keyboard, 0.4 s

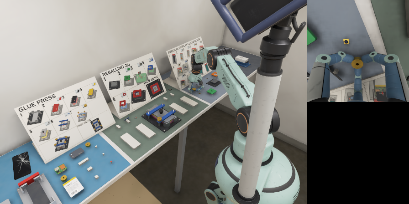R 285 838 1268, 0 100 0, -97 0 23, 21, tips 0 -19 132, 16 9 132, -15 9 132. Base. Camera 839, -1 59 80, 100 1 0

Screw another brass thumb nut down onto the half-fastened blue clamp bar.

> a2 r62 s2 q1 x15
